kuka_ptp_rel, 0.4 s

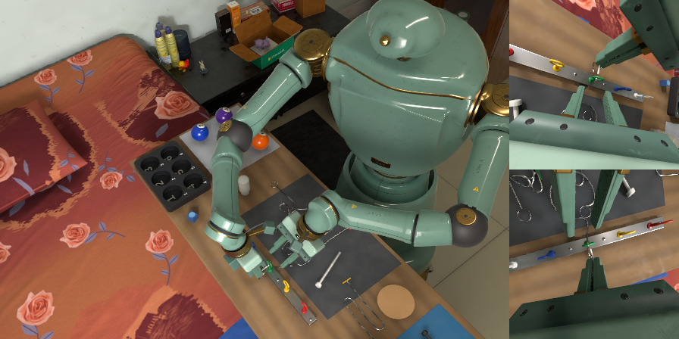R joints 86 20 -62 60 117 -114 -82, 647 -134 42, -11 27 -96, 43 88 20, 1. L joints 98 9 -96 90 75 -63 92, 583 -104 46, 37 -43 -82, -33 -89 31, 35. Torso joints 164. Base. Camera 1119 228 1191, -51 -36 -78, -51 86 -7

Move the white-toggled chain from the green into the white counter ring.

R: PTP_REL {A1 -0.11, A2 0.31, A3 -0.13, A4 1.02, A5 0.18, A6 -0.02, A7 0.72}
R: GRIP(0.0)
L: PTP_REL {A1 -0.02, A2 -0.60, A3 0.25, A4 -1.64, A5 0.70, A6 0.38, A7 -1.39}
L: GRIP(26.0)
